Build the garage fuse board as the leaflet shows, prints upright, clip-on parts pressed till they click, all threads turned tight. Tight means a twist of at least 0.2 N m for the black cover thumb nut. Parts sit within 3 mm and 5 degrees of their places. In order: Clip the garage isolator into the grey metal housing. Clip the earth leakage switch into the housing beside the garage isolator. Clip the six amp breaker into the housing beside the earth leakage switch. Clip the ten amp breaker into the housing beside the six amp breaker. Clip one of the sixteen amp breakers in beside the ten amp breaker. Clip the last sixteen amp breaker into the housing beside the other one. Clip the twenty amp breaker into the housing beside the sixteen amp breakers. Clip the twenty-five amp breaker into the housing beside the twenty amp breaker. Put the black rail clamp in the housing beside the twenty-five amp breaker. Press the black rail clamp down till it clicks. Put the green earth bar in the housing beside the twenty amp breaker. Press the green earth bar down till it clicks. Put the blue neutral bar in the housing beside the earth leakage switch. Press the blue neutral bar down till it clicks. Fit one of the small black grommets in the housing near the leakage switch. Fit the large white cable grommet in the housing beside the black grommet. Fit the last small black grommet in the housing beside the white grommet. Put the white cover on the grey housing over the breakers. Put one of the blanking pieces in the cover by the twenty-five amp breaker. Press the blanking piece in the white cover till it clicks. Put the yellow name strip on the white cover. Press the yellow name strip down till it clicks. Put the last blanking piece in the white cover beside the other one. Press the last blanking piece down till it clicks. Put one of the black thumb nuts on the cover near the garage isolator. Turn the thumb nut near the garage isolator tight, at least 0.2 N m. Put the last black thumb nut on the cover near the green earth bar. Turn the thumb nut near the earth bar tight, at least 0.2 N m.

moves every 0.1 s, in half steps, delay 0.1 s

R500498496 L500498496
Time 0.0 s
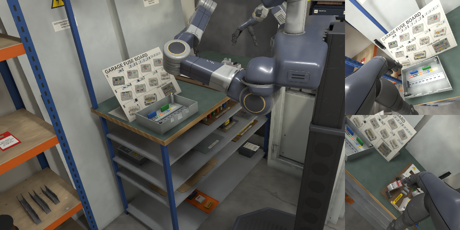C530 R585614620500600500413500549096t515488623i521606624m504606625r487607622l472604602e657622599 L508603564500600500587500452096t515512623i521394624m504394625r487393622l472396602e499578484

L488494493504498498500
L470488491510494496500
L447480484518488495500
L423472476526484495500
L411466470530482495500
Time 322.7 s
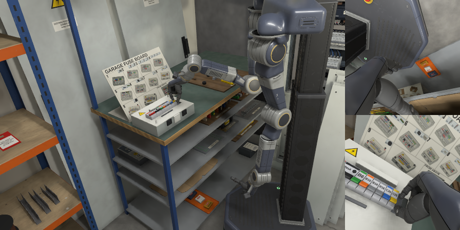C530 R489668584490599492428498569008t515528624i516559624m507544568r490541560l478540555e583652573 L561775530441537572451413505096t515512623i521394624m504394625r487393622l472396602e592656505

Rt501507499i500497500m500501498r499501498
R500544502m500500497l500500498
R500532502m500500498r500501498l500501499
R500516502
R502498500
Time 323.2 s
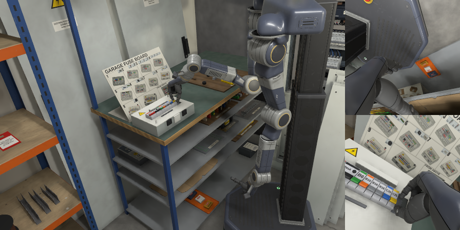C530 R488667584492599492428499569008t515528624i516559624m507544565r490542558l478541553e582652573 L561776530441537571451413505096t515512623i521394624m504394625r487393622l472396602e592657505

R502490500i500498500
R502488502t500503499i500501500
Rt499496501i499507502m499500509r500498509l501498507
hold
Ri499504501m500500507r500499506
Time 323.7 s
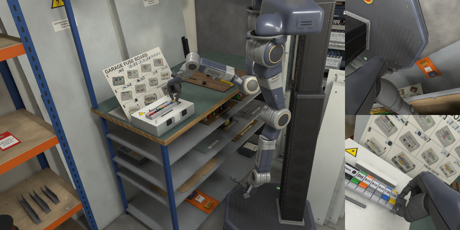C530 R488666584494600493428501569006t515531624i516562625m506543570r490541563l479540557e581651572 L561775530441538572450413505096t515512623i521394624m504394625r487393622l472396602e593657505

R502488500t500491500i499509500
R502466500t501483500i500516500
R502440500t500477500i500523500e475480473
R502418498t500475500i500525500e466470462
R502408498t500474499i500525498e458464462
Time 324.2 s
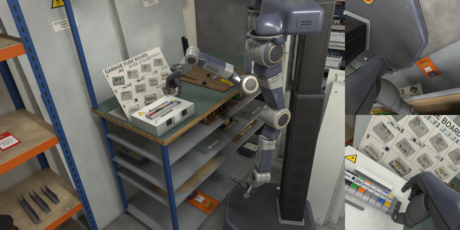C530 R488656584494600492428501569039t515510625i515585626m506544574r490540566l479539560e578649569 L561775530441538572450413505096t515512623i521394624m504394625r487393622l472396602e593656505

R502406500t500482498e452460466
R502404502e449454468
R502404500e449450468
R502406500i500501500e449446472
R502406500e454434464
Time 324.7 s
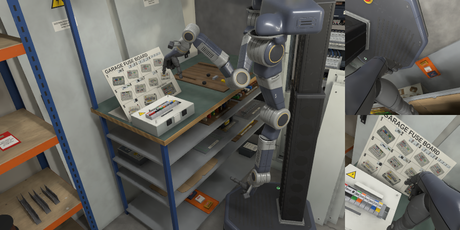C530 R488630584493599492428500569071t515488623i515605624m506544574r490540566l479539560e565637559 L561776530441538571451413505096t515512623i521394624m504394625r487393622l472396602e592656505

R510406508e468422448
R523412519e483414441
R542434538500502500500e499424446
R561464559e512442455
R575486572502504500500e513464471
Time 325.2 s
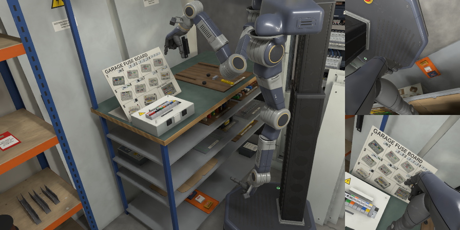C530 R495608590493599492428501569071t515488623i515604624m506544574r490540566l479539560e557616546 L561776530441538571450413505096t515512623i521394624m504394625r487393622l472396602e592656505

R579496576e507472480
R579500576500504500500e499470486
R579502576500504500500e484474499
R579500576502504500500e469474513
R579500574502504500500e467450510
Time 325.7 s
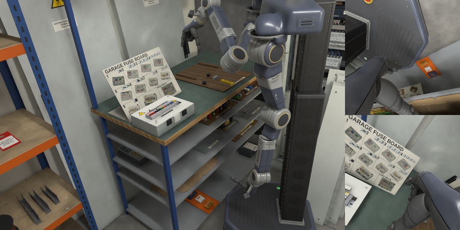C530 R516607611493599493430500572071t515488623i515604624m506544574r490540566l479539560e557606541 L561775530441538572450413505096t515512623i521394624m504394625r487393622l472396602e593656505

R579500574500504500500e457436516
R579500574500504498500e442436535
R579500576502504498500
R579500576502504500500
R579498576500504500500e428412593
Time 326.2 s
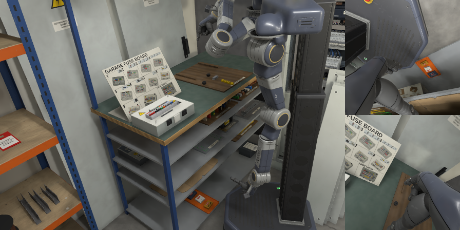C530 R540607633492599493434500575071t515488623i515604624m506544574r490540566l479539560e539586555 L561776530441538571451413505096t515512623i521394624m504394625r487393622l472396602e592656505

R579498574500504500500e445388600
R579500574e461386616
R581500574502502498500e469412641
R577506572502504498500e481440647
R571520567e489472650
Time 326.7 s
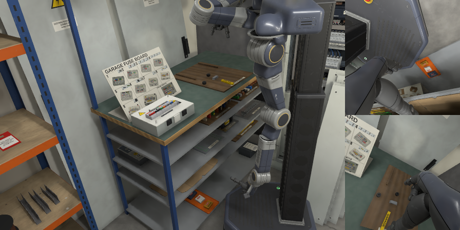C530 R559607652492599493436500577071t515488623i515604624m506544574r490540566l479539560e529562582 L561775530441537572451413505096t515512623i521394624m504394625r487393622l472396602e593656505

R556542553500502498500e496506630
R535568530
R516582511502502500500
R508584500
R504584496
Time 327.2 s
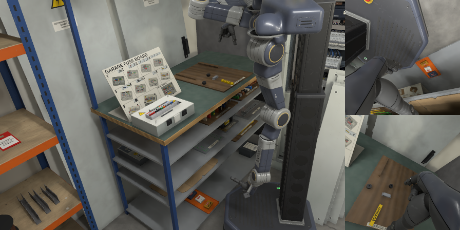C530 R569627662492599493437500578071t515488623i515604624m506544574r490540566l479539560e527564614 L561775531441538571450413505096t515512623i521394624m504394625r487393622l472396602e593656505

R502584498e495540524
R502584498e497540524
R502586498e499546526
R502586498e499550524
R502584498e501552522
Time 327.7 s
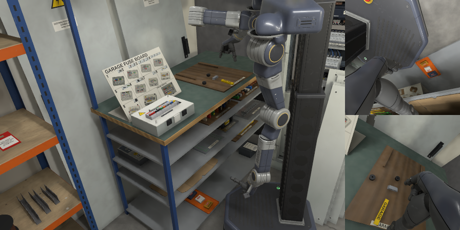C530 R569651662492599493437500578071t515488623i515604624m506544574r490540566l479539560e527577621 L561776530441538571451413505096t515512623i521394624m504394625r487393622l472396602e592656505

R502582498e505556516
R500582498e507556514
R500574498e506548510
R502556498e506536508
R502534498
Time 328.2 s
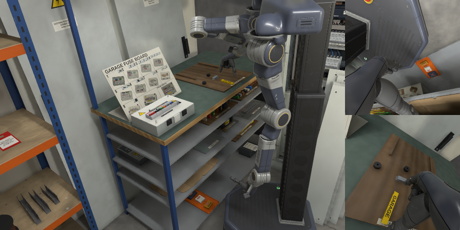C530 R569671661492599493437500578071t515488623i515604624m506544574r490540566l479539560e528589625 L561776531441538571450413505096t515512623i521394624m504394625r487393622l472396602e593656505

R502514498
hold
hold
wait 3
R500498496
hold
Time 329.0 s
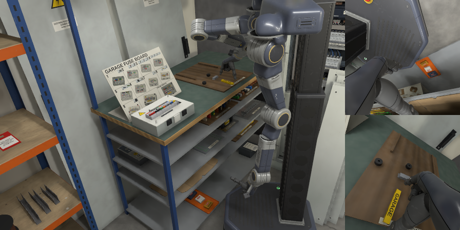C530 R569674662492599494437500578071t515488623i515604624m506544574r490540566l479539560e529592625 L561775531441538571450413505096t515512623i521394624m504394625r487393622l472396602e593657505

R500498498
hold
hold
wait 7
R502502498
R502518498
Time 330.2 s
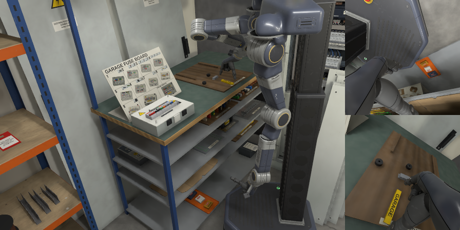C530 R569674661492599494437500578071t515488623i515604624m506544574r490540566l479539560e529592625 L561775531441538571451413505096t515512623i521394624m504394625r487393622l472396602e593657505

R502534498
R502540498e508522508
R504536498
R502520498
R502506498
